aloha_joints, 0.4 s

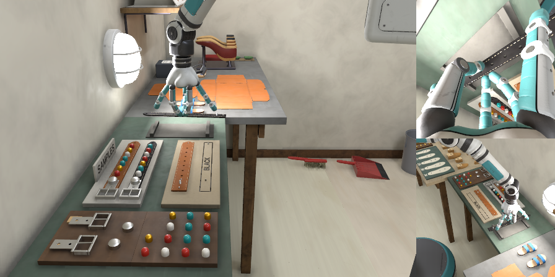R joints 13 76 62 0 41 -124, 697 -147 61, 0 0 -100, -35 94 0, 16, tips 0 -17 147, 98 -32 142, 7 14 146, -9 14 147, -98 -32 141. Torso joints 867. Base. Camera 134 798 437, 41 -82 -40, -90 -44 -1
[0.229, 1.330, 1.085, 0.006, 0.720, -2.158, 0.10, 0.000, -0.017, 0.147, 0.098, -0.032, 0.142, 0.007, 0.014, 0.146, -0.009, 0.014, 0.147, -0.098, -0.032, 0.141, 0.867, 0.000, 0.000, 0.000]

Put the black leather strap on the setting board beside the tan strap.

[0.180, 1.220, 1.309, 0.008, 0.606, -1.815, 0.01, 0.000, -0.003, 0.139, 0.100, -0.033, 0.140, 0.002, 0.004, 0.141, -0.001, 0.002, 0.140, -0.091, -0.030, 0.145, 0.867, 0.000, 0.000, 0.000]
